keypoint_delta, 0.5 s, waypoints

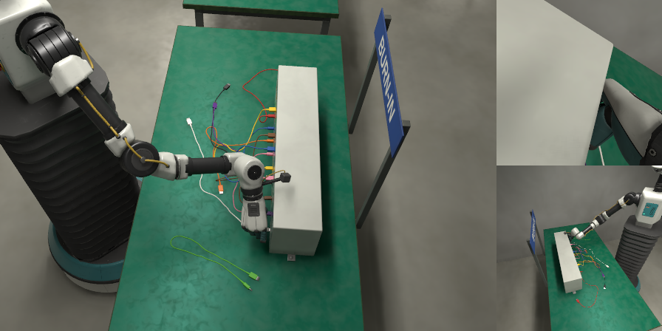R 90 1299 665, 21 98 4, -3 4 -100, 10, tips 18 28 107, 18 64 108, 6 43 71, -10 40 61, -22 40 55. Base. Camera 1344, 3 82 57, 100 -3 0

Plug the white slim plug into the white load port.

R475506508522497482520494491t500502499i500500500m500500503r500500505l501499504 B500500500
